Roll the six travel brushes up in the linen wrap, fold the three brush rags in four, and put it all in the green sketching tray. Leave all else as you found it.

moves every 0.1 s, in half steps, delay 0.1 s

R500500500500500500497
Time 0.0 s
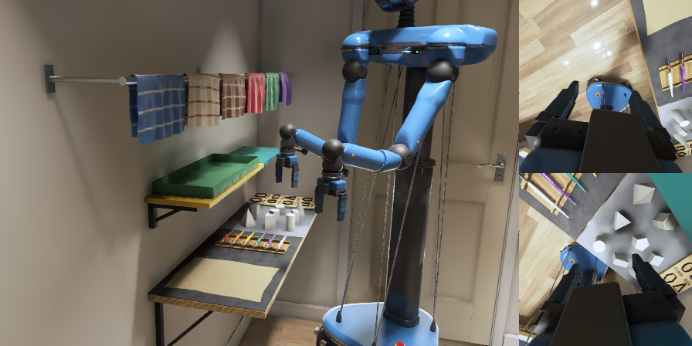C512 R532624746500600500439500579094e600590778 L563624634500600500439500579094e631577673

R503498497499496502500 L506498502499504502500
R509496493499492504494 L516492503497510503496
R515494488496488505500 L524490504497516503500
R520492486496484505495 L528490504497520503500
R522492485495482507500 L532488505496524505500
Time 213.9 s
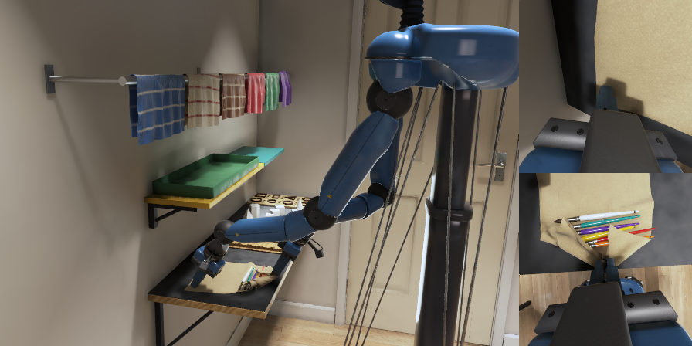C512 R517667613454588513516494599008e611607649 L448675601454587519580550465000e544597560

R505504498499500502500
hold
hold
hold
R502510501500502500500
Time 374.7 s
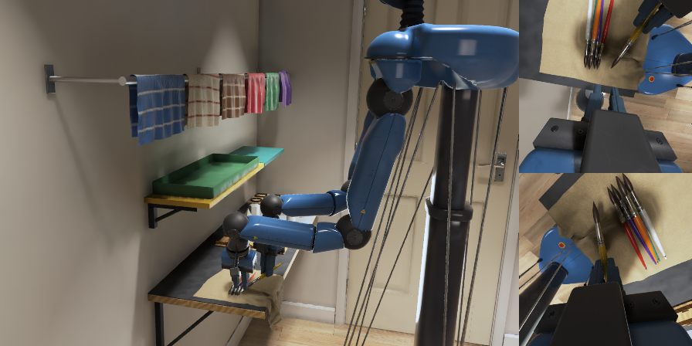C512 R507665603495600499421497562010e584603636 L488660573505594534597504475018e564605545

R455502514503478503500
R454506511503478503500 L500500500500500500503
R455510512503480503500
R457512512503480503500
R462510510503484503500
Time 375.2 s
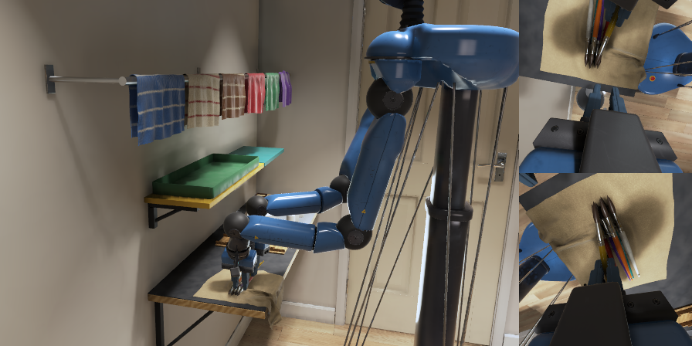C512 R494667606493600501411493544010e574599634 L488661572505594533597504475021e565605545

R472508507502488501500 L500498500
R485504505502494501500
hold
hold
R501500498
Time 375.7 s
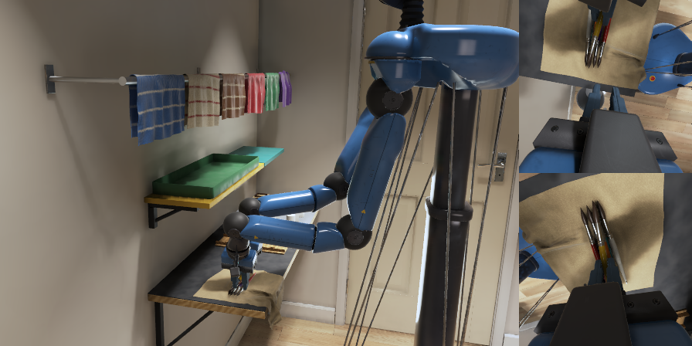C512 R489668608492600502408492537010e568596633 L488660572505594533597504475021e565605545

hold
hold
hold
hold
hold
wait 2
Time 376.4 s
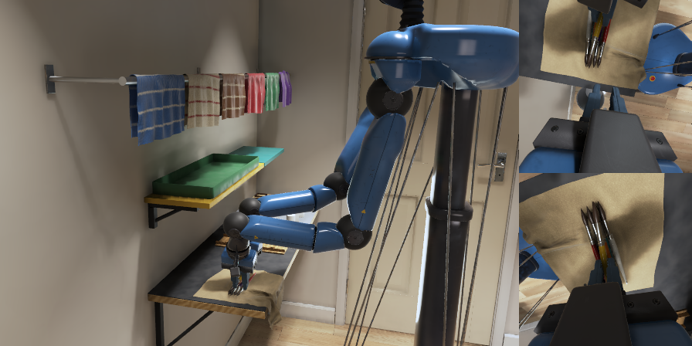C512 R489668608492600502408491537010e568596633 L488660572505594533597504475021e565605545

R502500501502498507500
R502502501506494513500
R504504501507494517500
R504502501508494520500
R504504499510494520500
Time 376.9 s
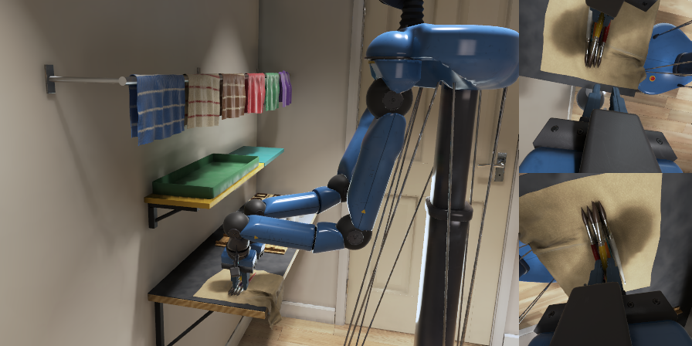C512 R489669608483598505408482534010e573599634 L488660572505594533597504475021e565605545

R502504501508494520500
R502506501507496517500
R500508500505498517500
R500508500504500514500
R500506500503500510500
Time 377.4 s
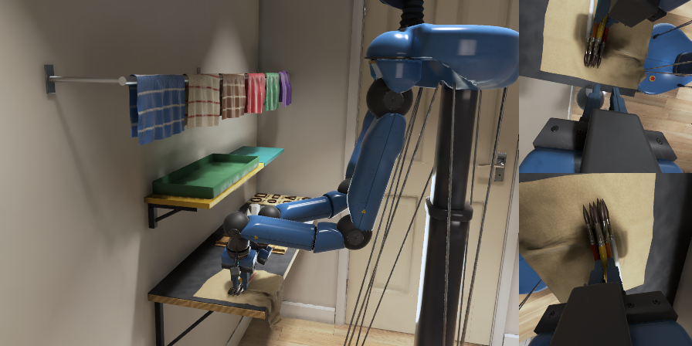C512 R490670608466593510411464528010e581602635 L488660572505594533597504475021e565605545

R500502500502500505500
hold
R500500500
hold
hold
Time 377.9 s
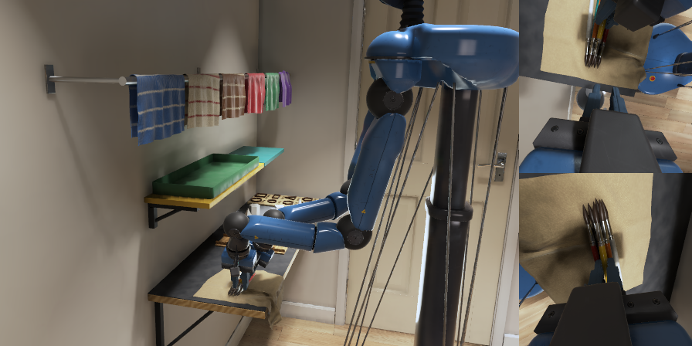C512 R490671608461591512413459528010e583603635 L488660572505594533597504475021e565605545

hold
R502498501
R504498501
hold
hold
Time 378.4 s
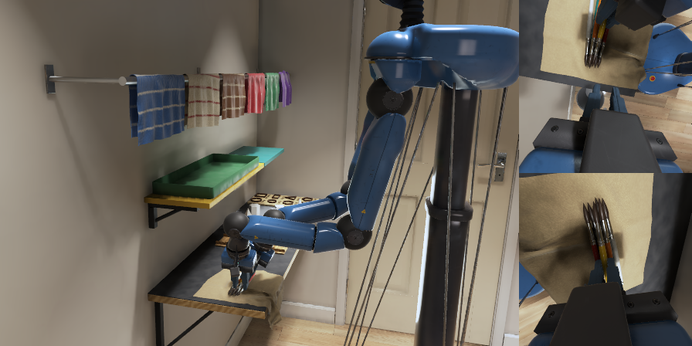C512 R490671608461591512413460528010e584603635 L488660572505594533597504475021e565605545

R500498500500500500510
R500498500500500500507
hold
hold
hold
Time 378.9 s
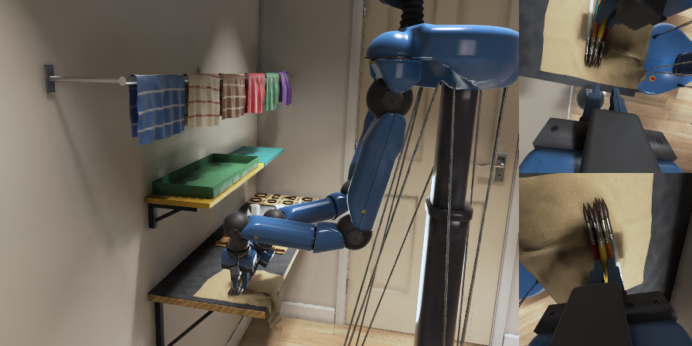C512 R490671608461591512413460528018e584603635 L488660572505594533597504475021e565605545

hold
hold
hold
hold
R504494499
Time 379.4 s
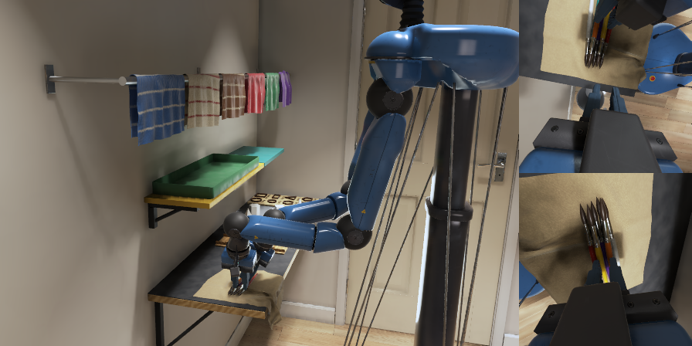C512 R490671608461591512413460528017e584603635 L488660572505594533597504475021e565605545

R507488498
R510484497
R510480497
R508482496
R504484499
